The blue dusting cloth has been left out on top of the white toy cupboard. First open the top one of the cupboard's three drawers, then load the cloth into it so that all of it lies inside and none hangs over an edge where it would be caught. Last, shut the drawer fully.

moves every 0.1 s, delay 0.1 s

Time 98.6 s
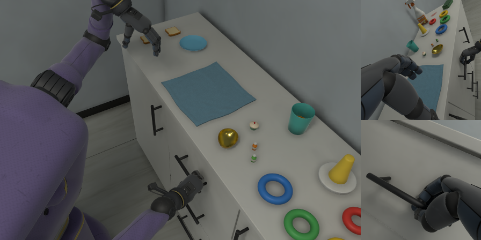C547 R511738396519584551575455547000t518538601i526545605m507545605e439691309 L471643456500600500405500531083t517511604i526408607m507408607e427662496

R477497488i500480488m500489495
R471497485500498500500
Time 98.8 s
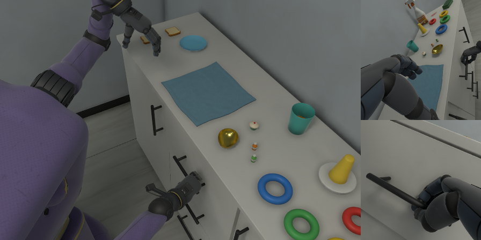C547 R508738395518584551575455548000t518538601i526544605m507544605e437694306 L471643456500600500405500531083t517511604i526408607m507408607e427662496

R463496481
R457496477500497500500t503521489m500489495
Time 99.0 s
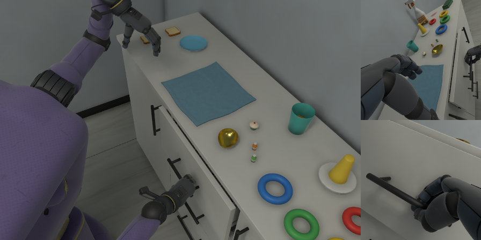C547 R503738392518584551575455548000t518538602i526544605m507544605e434699299 L471643456500600500405500531083t517511604i526408607m507408607e427662496

R453496475499496501500
R453496475
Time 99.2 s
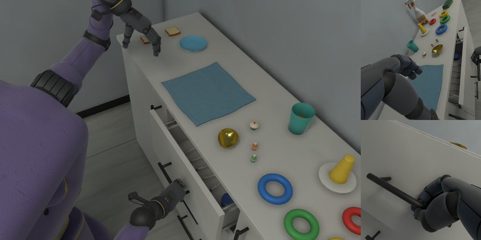C547 R491738386516585550574456550000t518537602i526544605m507543605e427706286 L471643456500600500405500531083t517511604i526408607m507408607e427662496

R453496475500497501500
R453496475500496501500
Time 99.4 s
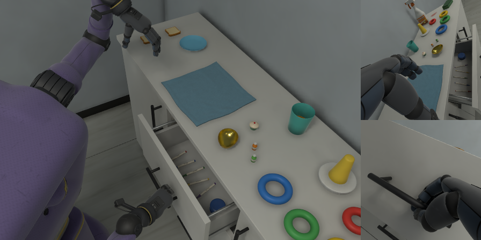C547 R484738382515585550574457551000t518537602i526543605m507543605e424709283 L471643456500600500405500531083t517511604i526408607m507408607e427662496

R453496475500496501500
R453495475500497501500e468511471
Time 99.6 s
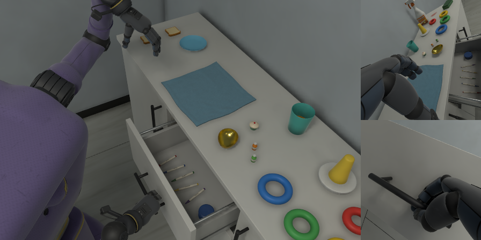C547 R472738376513586550573458553000t518537602i526543606m507543605e415712272 L471643456500600500405500531083t517511604i526408607m507408607e427662496

R458495477499497501500e469510475
R465495481500497500500t503523488i500480487
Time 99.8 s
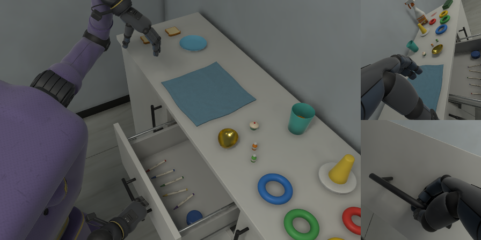C547 R462738371511586550573459554000t518537602i526543605m507543605e407715267 L471643456500600500405500531083t517511604i526408607m507408607e427662496

R475495486500497500500
R483495490
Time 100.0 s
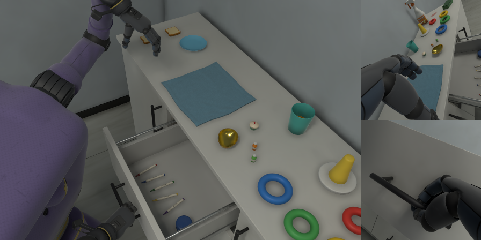C547 R456738368511586550573459555000t518536602i526543606m507543606e405716265 L471643456500600500405500531083t517511604i526408607m507408607e427662496

R491495494
R496495497
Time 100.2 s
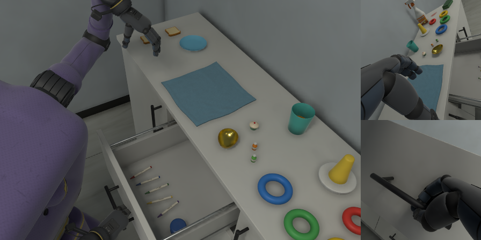C547 R452738366510586549572460556000t518536603i526543606m507543606e402716262 L471643456500600500405500531083t517511604i526408607m507408607e427662496

hold
hold
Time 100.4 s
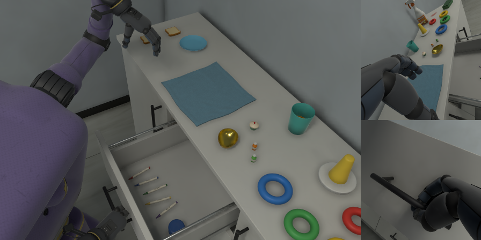C547 R452738366510586549572460556000t518536603i526543606m507543606e401716262 L471643456500600500405500531083t517511604i526408607m507408607e427662496

L508505501t500489501i500512500m500512500
L519513503
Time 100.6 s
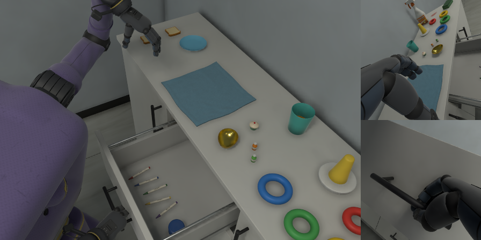C547 R452738366510586549572460556000t518536603i526543606m507543606e401716262 L472643456500600500405500531083t517511604i526408607m507408607e427662496

L530521505t500493501
L538525507t500496500
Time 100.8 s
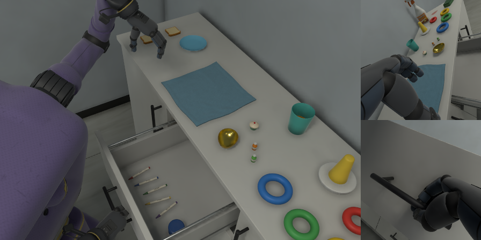C547 R452738366510586549572460556000t518536603i526543606m507543606e401716262 L479649458499600500405500531066t517501606i526419607m507419607e426664496

L542528508500499499500t500491501i500505500m500502500
L542529507t500499500i500501500m500501500e497498501
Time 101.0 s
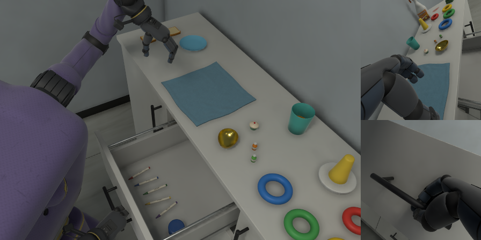C547 R452738366510586549572460556000t518536603i526543606m507543606e401716262 L487654459499600500405499531065t517500606i526420607m507420607e425665496

L542528507t500501500
L542528508i500499500m500499500
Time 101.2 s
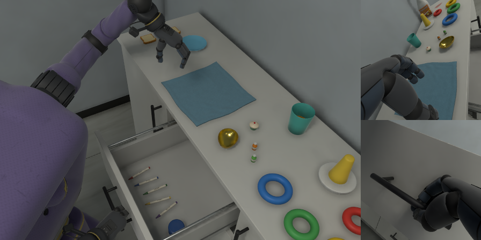C547 R452738366510586549572460556000t518536603i526543606m507543606e401716262 L496661461499600500405500530060t517497606i526421607m507421607e425665496

L543528508500499499500t500501500
L543528508
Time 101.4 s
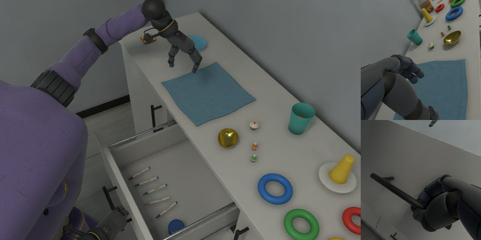C547 R452738366510586549572460556000t518536603i526543606m507543606e401716262 L506667463499600500405500530063t517499606i526421607m507421607e426663496

L542529507
L539529507501499499500
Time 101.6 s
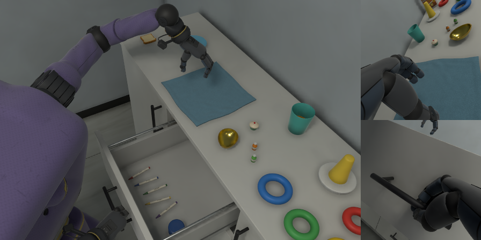C547 R452738366510586549572460556000t518536603i526543606m507543606e401716262 L518676465499600499404500529063t517499606i526420607m507420607e431660495

L530531505
L519533503
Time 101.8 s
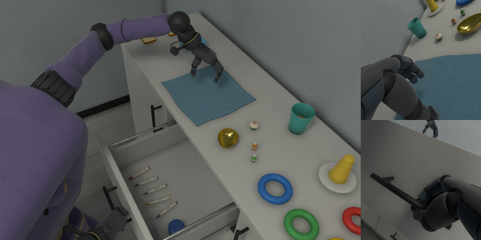C547 R452738366510586549572460556000t518536603i526543606m507543606e401716262 L524681466499600500404499529063t517499606i526420607m507420607e433658495

L509529501
L502521499
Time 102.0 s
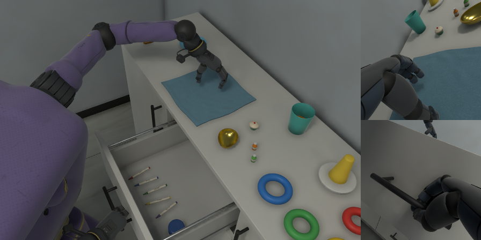C547 R452738366510586549572460556000t518536603i526543606m507543606e401716262 L528690467499600500404499529063t517499606i526420607m507420607e435657494

L499510499
hold
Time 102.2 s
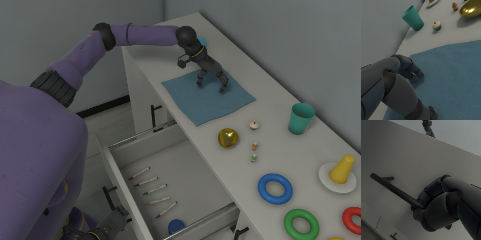C547 R452738366510586549572460556000t518536603i526543606m507543606e401716262 L528693467500600500404500529063t517499606i526420607m507420607e435657494

hold
L499498499
hold
L499500499
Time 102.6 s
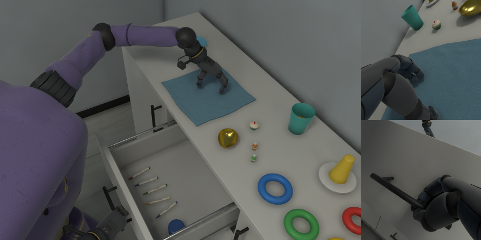C547 R452738366510586549572460556000t518536603i526543606m507543606e401716262 L528694467500600500404500529063t517499606i526420607m507420607e434658494

L498502499
L498502500
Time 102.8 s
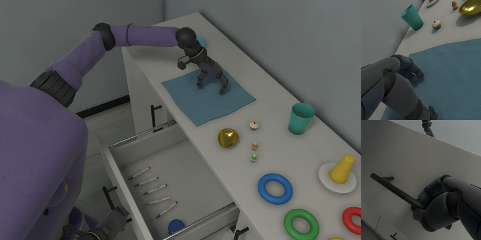C547 R452738366510586549572460556000t518536603i526543606m507543606e401716262 L528694467500600500404500529063t517499606i526420607m507420607e434658494

L499502500
L499502499
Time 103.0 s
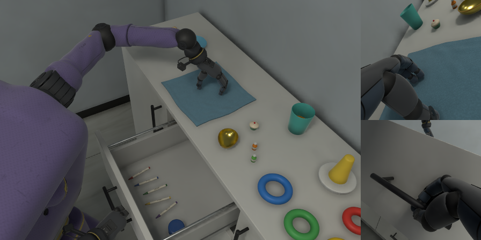C547 R452738366510586549572460556000t518536603i526543606m507543606e401716262 L528695467500600500404500529063t517499606i526420607m507420607e434658494

L498501499
L498501499
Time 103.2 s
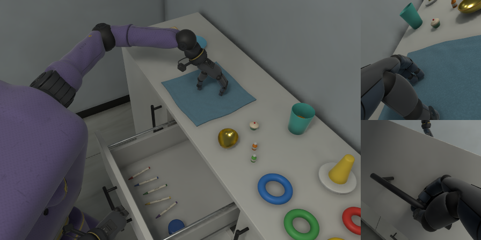C547 R452738366510586549572460556000t518536603i526543606m507543606e401716262 L528696467500600500404500529063t517499606i526420607m507420607e434658494

L498502499
hold
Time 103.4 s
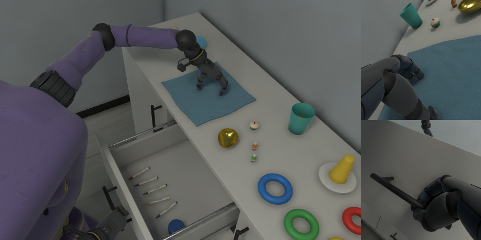C547 R452738366510586549572460556000t518536603i526543606m507543606e401716262 L528696467501600500404500529063t517499606i526420607m507420607e434658494

Lt500500499
hold
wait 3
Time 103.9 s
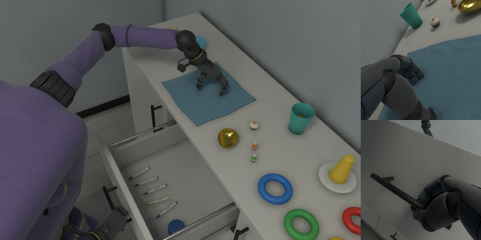C547 R452738366510586549572460556000t518536603i526543606m507543606e401716262 L528696467501600500404501528064t516500605i526420606m507420606e434658494

Lt500493501i500505500m500505500
hold
Li500505500m500505500
Lt500495500i500505500m500505500
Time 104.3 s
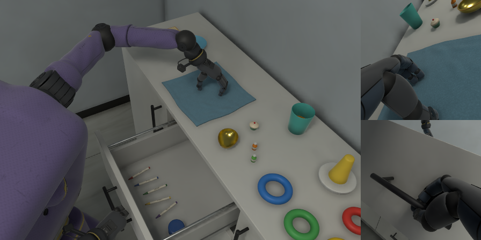C547 R452738366510586549572460556000t518536603i526543606m507543606e401716262 L528696467501600500404501529058t516497605i526423606m507423606e434658494

Li500505500m500505500
Lt501501500i500505500m500505500
Li500505500m500505500
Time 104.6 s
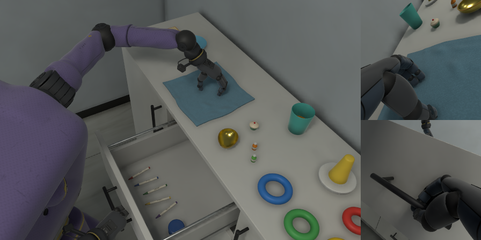C547 R452738366510586549572460556000t518536603i526543606m507543606e401716262 L528696466501600500404501529050t516495606i526429606m507429606e434658494

L498502500i500505500m500505500
Li500505500m500505500
Li500505500m500505500
Li500505500m500505500
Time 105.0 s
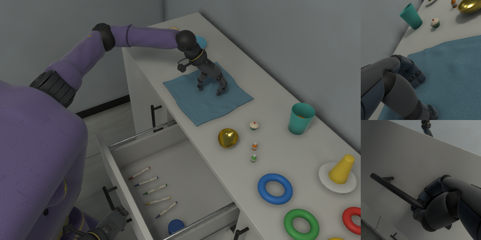C547 R452738366510586549572460556000t518536603i526543606m507543606e401716262 L528696466501600500404501529049t516495606i526431606m507431606e434658494

Li500505500m500505500
Li500505500m500505500
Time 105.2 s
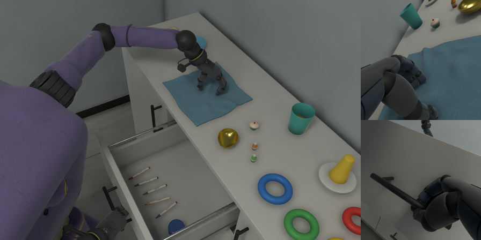C547 R452738366510586549572460556000t518536603i526543606m507543606e401716262 L528696466501600500404501529046t516495606i526433606m507433606e434658494

Li500505500m500505500
Li500505500m500505500
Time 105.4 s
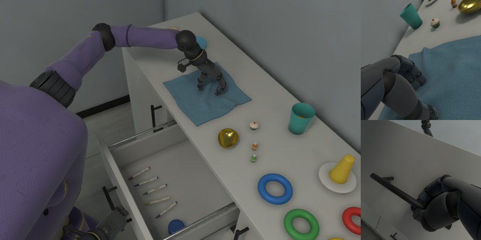C547 R452738366510586549572460556000t518536603i526543606m507543606e401716262 L528696466501600500404501529044t517495606i526436606m507436606e434658494

L498501500i500504500m500504500
Li500504500m500504500
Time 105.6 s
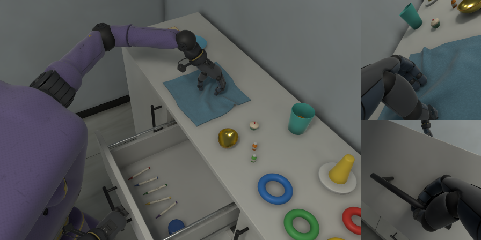C547 R452738366510586549572460556000t518536603i526543606m507543606e401716262 L528696466501600500404501529040t517495606i526440606m507440606e434658494

L498502500i500504500m500504500
Li500504500m500504500
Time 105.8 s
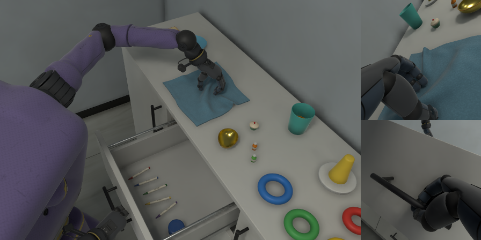C547 R452738366510586549572460556000t518536603i526543606m507543606e401716262 L528696466501600500404501529038t517496606i526442606m507442606e434658494

Li500504500m500504500
Li500504501m500504501
Li500504501m500504501
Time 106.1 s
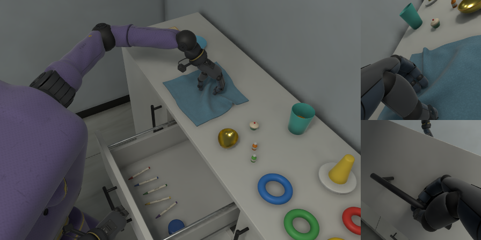C547 R452738366510586549572460556000t518536603i526543606m507543606e401716262 L528696466501600500404501529035t517496606i526445606m507445606e434658494

Li500504500m500504500
Li500505500m500505500
